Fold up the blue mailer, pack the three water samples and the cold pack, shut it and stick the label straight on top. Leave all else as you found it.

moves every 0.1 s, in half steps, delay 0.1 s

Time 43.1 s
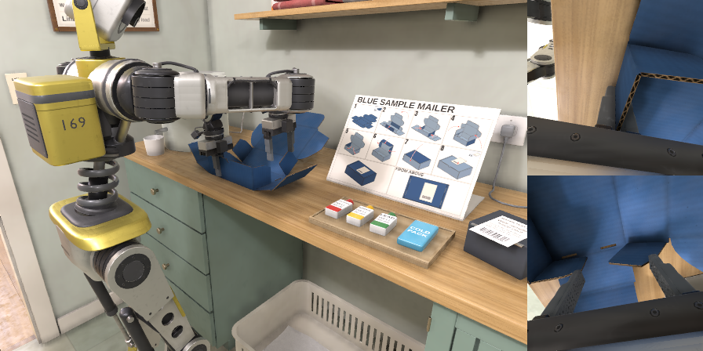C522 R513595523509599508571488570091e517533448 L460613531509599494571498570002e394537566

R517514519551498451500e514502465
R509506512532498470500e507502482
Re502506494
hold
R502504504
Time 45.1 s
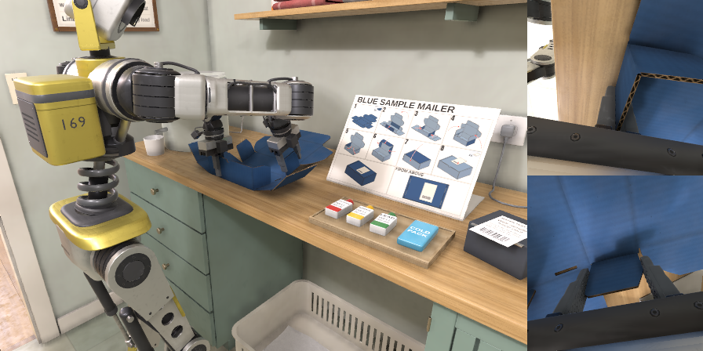C522 R521605532526593526566463565068e516537448 L460613531509599494571498570002e394536566

R500504500500500500490
R498504498504500498490
R496502494513500485500
R491500488528500470500
R491500490526500472500e512522463
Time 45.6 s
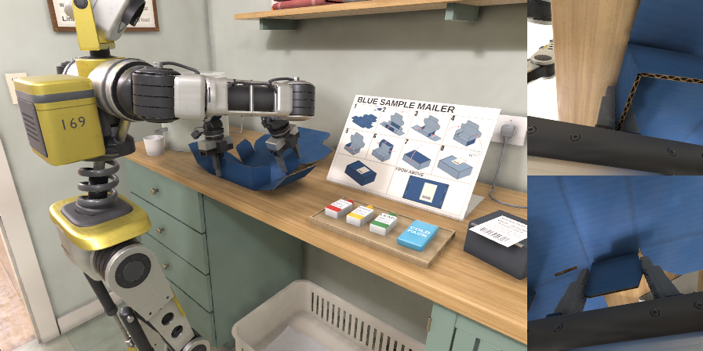C522 R521605532531590531564456563068e517537446 L460613531509599494571498570002e394536565

R496504494513500489510
R500506500500500500509
R502506502498500502500
hold
R502502502
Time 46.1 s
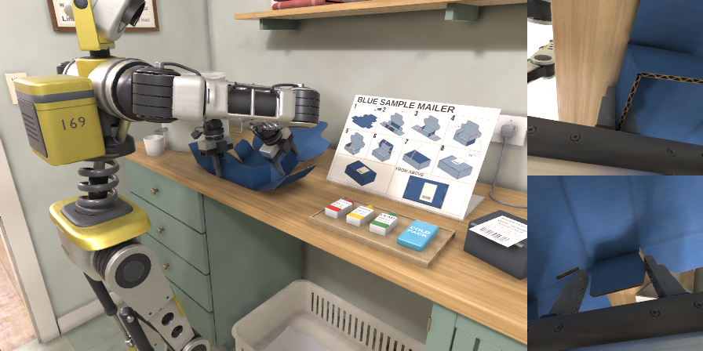C522 R519604530542581542557441557077e519540442 L460613531509599494571498570002e394537565

R500504500
R498506498e500512494
R491498490487500513500e500510496
R483482479466500532509e499488510
R479472475453500547500
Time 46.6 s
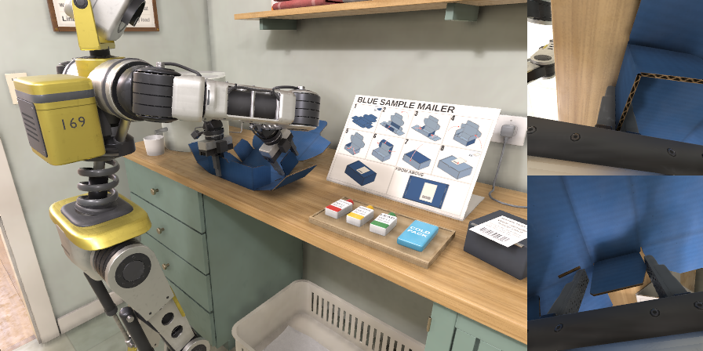C522 R519603529539583539559444558077e519542441 L460613531509599494571498570002e394537565

R479468481449500551500
R475470481453500547500
R466472474460500540500
R462482466472500530500
R460496460483500517500
